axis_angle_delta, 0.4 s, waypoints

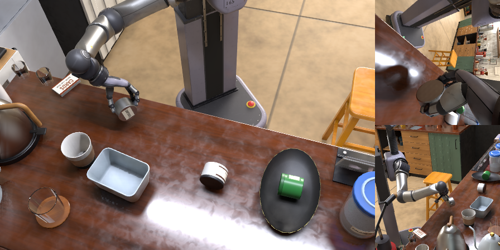R 314 -503 86, 49 -11 -86, -14 97 -20, 56, tips 13 5 105, 18 74 106, 4 73 105, -11 71 102. Camera 1085 -567 1024, -54 18 -82, 42 90 -7

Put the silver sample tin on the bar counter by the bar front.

position: -0.9 0.4 -2.3; rotation: -0.18 0.60 0.78 7.9; gripper: 4.2; thumb: -0.2 2.9 -0.4; index: -0.1 -1.6 -0.1; middle: 0.0 -1.2 -0.2; ring: 0.1 -0.4 -0.1
